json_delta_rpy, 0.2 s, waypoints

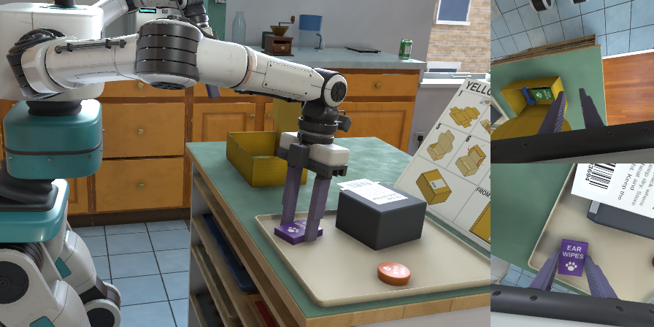R 497 -375 19, -10 -5 -99, 44 -90 0, 51. L 423 176 155, 25 -23 -94, -1 97 -24, 30. Base. Camera 187 -1207 433, 22 92 -32, 97 -22 6

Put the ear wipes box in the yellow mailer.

{"right": {"position": {"x": 0.0, "y": 0.0, "z": 37.0}, "grip": 0.37}}
